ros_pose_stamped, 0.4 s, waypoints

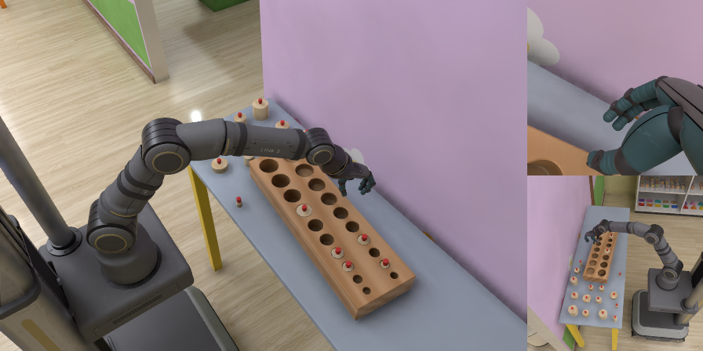R 591 -204 97, 0 0 -100, 93 -36 0, 32, tips 12 17 105, 20 61 106, 6 62 105. Base. Camera 38 -693 939, 35 58 -74, 83 -55 -4
pose: {position: {x: 0.5911, y: -0.2036, z: 0.0974}, orientation: {x: 0.826, y: 0.564, z: -0.001, w: 0.001}}
gripper: {position: 0.0324}
thumb: {thumb_x: 0.0125, thumb_y: 0.0167, thumb_z: 0.1047}
index: {index_x: 0.0201, index_y: 0.0613, index_z: 0.1057}
middle: {middle_x: 0.0058, middle_y: 0.0621, middle_z: 0.1053}
base: {forward: 0.0000, left: 0.0000, turn_left: 0.000}

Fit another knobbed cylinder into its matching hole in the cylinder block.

pose: {position: {x: 0.6374, y: -0.0670, z: 0.0903}, orientation: {x: 0.772, y: 0.635, z: -0.002, w: 0.001}}
thumb: {thumb_x: 0.0123, thumb_y: 0.0168, thumb_z: 0.1047}
index: {index_x: 0.0201, index_y: 0.0622, index_z: 0.1057}
middle: {middle_x: 0.0057, middle_y: 0.0622, middle_z: 0.1053}
base: {forward: -0.0001, left: 0.0001, turn_left: 0.000}
